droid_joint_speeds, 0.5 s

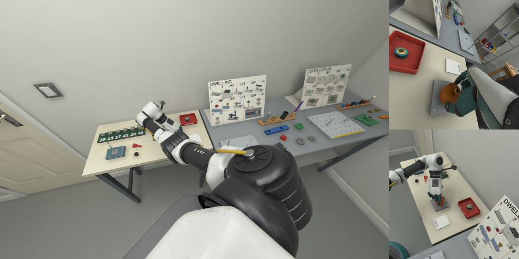R joints 48 5 35 -19 -113 141, 489 -364 47, 0 0 -100, -86 -52 0, 30, tips 16 16 124, 15 77 125, 7 45 63, -11 43 56, -22 42 51. Torso joints 444. Base. Head -47 49. Camera 47 -62 694, 44 -48 -76, -74 -68 0

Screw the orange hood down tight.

[-0.48, -0.07, 0.78, -0.45, 0.24, -1.13, 0.55, -0.001, -0.043, 0.004, -0.001, 0.047, 0.005, 0.000, 0.000, 0.010, 0.000, -0.002, 0.007, 0.001, -0.002, 0.006, 0.000, 0.000, 0.000, 0.000, 0.00, 0.00]
